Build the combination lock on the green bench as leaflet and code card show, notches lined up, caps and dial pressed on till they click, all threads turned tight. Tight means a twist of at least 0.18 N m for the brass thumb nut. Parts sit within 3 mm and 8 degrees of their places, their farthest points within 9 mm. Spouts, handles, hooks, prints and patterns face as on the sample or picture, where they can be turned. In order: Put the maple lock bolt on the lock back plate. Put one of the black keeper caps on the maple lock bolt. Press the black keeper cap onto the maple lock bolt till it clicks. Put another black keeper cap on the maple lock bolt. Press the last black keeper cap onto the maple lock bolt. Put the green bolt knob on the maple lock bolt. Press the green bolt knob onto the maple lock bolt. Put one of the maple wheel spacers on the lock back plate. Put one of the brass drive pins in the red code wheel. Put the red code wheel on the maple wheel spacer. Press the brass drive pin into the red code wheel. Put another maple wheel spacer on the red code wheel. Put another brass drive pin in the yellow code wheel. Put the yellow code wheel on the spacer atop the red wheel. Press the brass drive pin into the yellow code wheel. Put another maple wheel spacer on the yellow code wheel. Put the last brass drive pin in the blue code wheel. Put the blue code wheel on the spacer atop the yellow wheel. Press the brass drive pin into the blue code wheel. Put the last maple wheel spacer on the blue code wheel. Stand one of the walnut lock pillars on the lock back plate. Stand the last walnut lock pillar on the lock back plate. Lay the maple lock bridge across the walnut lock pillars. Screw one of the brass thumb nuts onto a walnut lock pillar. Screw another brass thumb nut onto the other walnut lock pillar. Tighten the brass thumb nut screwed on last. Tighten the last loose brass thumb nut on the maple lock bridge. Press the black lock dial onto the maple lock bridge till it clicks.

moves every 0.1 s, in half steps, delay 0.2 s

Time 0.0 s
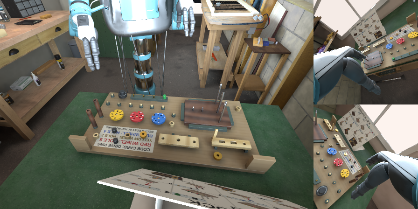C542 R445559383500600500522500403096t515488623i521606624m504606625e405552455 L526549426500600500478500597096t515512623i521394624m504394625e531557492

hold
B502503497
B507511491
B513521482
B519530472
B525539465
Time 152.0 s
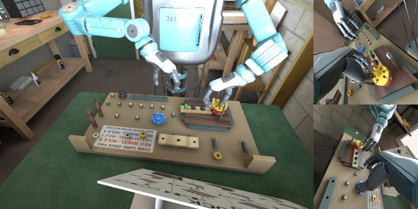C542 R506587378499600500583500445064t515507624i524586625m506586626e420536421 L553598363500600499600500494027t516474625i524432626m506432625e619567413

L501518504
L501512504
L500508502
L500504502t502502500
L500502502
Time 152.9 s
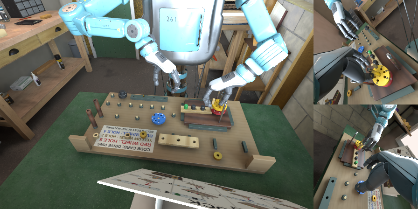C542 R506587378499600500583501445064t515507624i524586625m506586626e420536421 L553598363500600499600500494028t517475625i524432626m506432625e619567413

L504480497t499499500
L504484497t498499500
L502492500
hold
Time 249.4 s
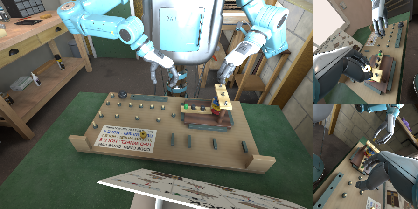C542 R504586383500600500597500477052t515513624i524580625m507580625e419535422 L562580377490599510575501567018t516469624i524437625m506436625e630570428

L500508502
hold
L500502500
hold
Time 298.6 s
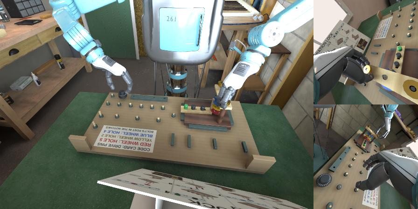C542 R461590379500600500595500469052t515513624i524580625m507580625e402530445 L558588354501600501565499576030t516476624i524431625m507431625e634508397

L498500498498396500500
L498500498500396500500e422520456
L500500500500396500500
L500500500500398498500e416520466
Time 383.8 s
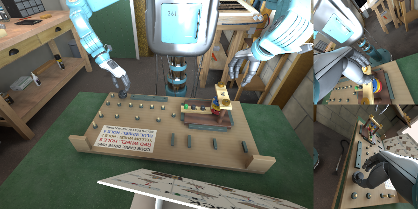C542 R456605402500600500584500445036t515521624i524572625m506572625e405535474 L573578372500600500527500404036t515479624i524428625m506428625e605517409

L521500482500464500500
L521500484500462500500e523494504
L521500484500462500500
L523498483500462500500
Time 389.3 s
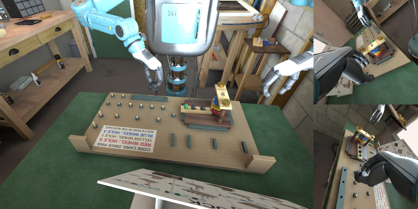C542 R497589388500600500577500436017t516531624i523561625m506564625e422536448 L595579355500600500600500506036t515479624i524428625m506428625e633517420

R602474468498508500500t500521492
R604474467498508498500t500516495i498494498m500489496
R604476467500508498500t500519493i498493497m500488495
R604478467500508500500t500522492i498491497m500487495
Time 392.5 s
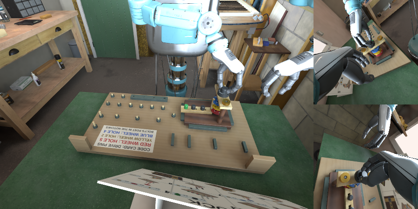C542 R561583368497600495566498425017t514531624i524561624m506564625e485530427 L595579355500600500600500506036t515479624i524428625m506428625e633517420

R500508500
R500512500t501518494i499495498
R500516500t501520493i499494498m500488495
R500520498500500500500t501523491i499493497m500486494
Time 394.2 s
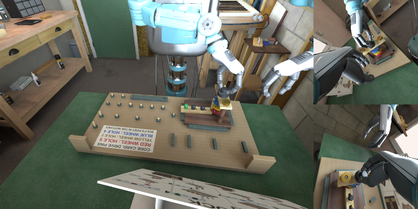C542 R561584368498600495566498425016t515531623i524560624m505564625e484531427 L595579355500600500600500506036t515479624i524428625m506428625e633517420

hold
Rt503525491i498490497m500487495
Rt503524491i498491496m500488495
R500500500t503523492i499491497
R500504500t502521493i499492497m500489496
R500510500
R500516500i498493497
R500522500t502520493
R498528500t502522492
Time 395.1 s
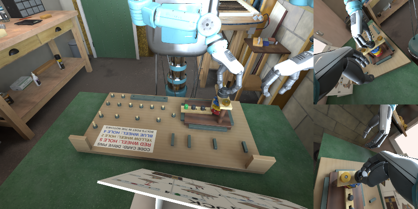C542 R561584368498600495566497425016t515531624i524560624m506564625e485531427 L595579355500600500600500506036t515479624i524428625m506428625e633517420

R498532500t503525490i498491497m499488495
R498534500t504528489i498490497m499486495
R498534500t504529489
hold
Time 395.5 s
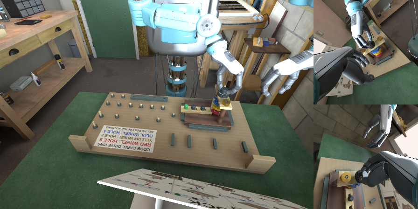C542 R561585368498600494566496425016t514531623i523560624m506564624e485531428 L595579355500600500600500506036t515479624i524428625m506428625e633517420

R498524498t504529488i499490496
R498512498e500496498
R498504498
R498498500
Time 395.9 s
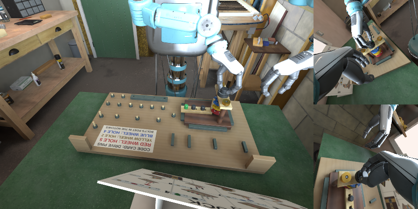C542 R561585368498600494566497425016t514531623i523559624m505563624e485531427 L595579355500600500600500506036t515479624i524428625m506428625e633517420

R498496500
Rt504527489m500486494
Rt503526490i498491497m500487494
Rt503525491
hold
Rt503523492i498491497m500488495
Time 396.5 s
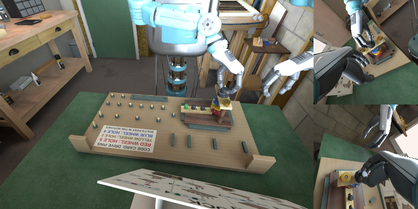C542 R561584368498600495566498425016t515531623i524560624m505564625e484530427 L595579355500600500600500506036t515479624i524428625m506428625e633517420

Rt502517495i499493498m500491497
Rt501506498i500498499m500497499
Rt500499500i500501500m500501500
hold
R500498500t500499500i500502500m500501500
Rt500498500i500502500m500502500
Rt500494500i500506500m500506500
Rt500492500i500509500m500507500
Rt500494500m500504500
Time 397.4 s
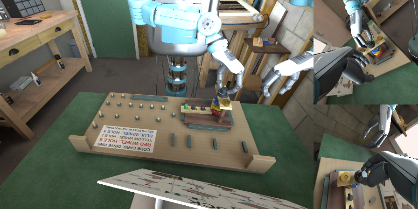C542 R561584368498600495566498425021t515529624i524563625m506566625e484530427 L595579355500600500600500506036t515479624i524428625m506428625e633517420

Ri500504501
R500498500m501500500
R500484500
R496468501
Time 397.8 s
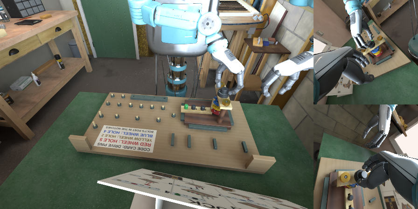C542 R561584368498600495566498425036t515521624i524572625m506573625e484530427 L595579355500600500600500506036t515479624i524428625m506428625e633517420

R478456504
R455452509
R429454514i500501500
R412458520e400476500
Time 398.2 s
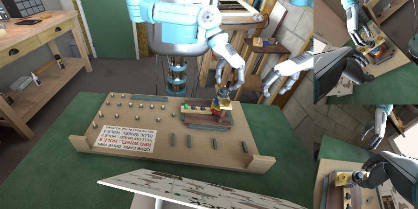C542 R560579368498600495566498425036t515521624i524572626m507572625e481527426 L595579355500600500600500506036t515479624i524428625m506428625e633517420

R402464521
R402468521
R414478517
R427486514
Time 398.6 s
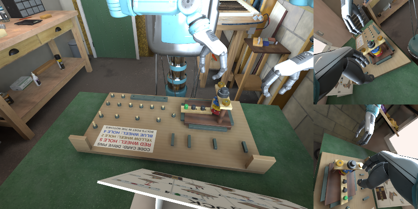C542 R542569372498600494566497425036t515521624i524573626m507572625e462522426 L595579355500600500600500506036t515479624i524428625m506428625e633517420

R447494511
R465498507
R482500504
hold
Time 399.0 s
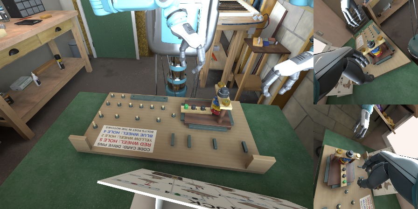C542 R526565376498600495566497425036t515521624i524573626m507572625e446522430 L595579355500600500600500506036t515479624i524428625m506428625e633517420

hold
hold
hold
hold
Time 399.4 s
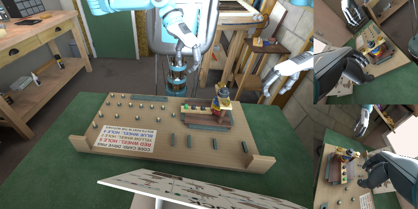C542 R524565376498600495566498425036t515521624i524573626m507572625e444522430 L595579355500600500600500506036t515479624i524428625m506428625e633517420

hold
hold
hold
hold
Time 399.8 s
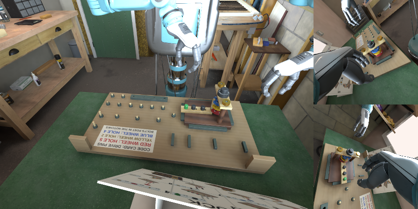C542 R524565376498600495566498425036t515521624i524573626m507572625e445522430 L595579355500600500600500506036t515479624i524428625m506428625e633517420

hold
hold
hold
hold
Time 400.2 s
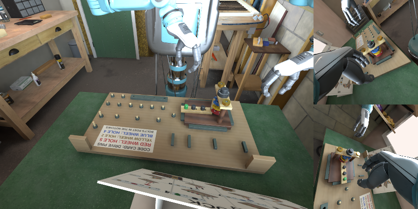C542 R524565376498600495566498425036t515521624i524573626m507572625e445522430 L595579355500600500600500506036t515479624i524428625m506428625e633517420

done
